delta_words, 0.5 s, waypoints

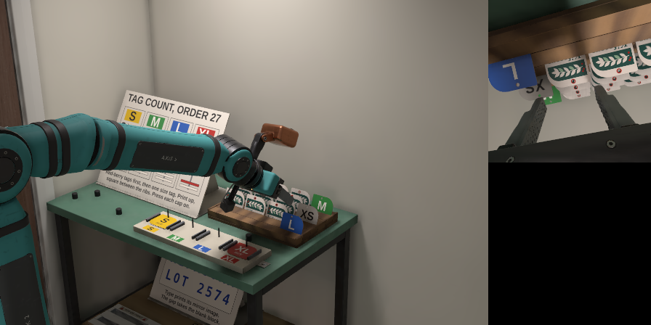R 61 700 1559, 48 66 58, -77 -1 64, 67. Camera 786, -1 37 93, 100 2 0

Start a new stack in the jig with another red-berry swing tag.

R right 6 down 3 away 13 tipaway 2 ccw 1 tipright 2
